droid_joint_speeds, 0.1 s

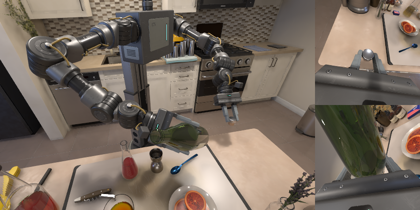R joints 75 84 -115 103 24 -2 -46, 573 -505 202, 92 28 -25, -2 -63 -78, 81. L joints 71 -8 -91 56 -28 -20 -94, 657 -208 109, 48 -59 -65, -77 -64 0, 31. Torso joints 882. Camera 677 -819 535, -49 68 -55, 83 56 -3

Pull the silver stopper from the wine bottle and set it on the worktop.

[-0.09, 0.02, 0.08, -0.15, 0.06, -0.17, 0.68, 0.36, -0.26, -0.18, -0.16, -0.61, 0.41, 0.26, -0.21, 0.81, 0.000]
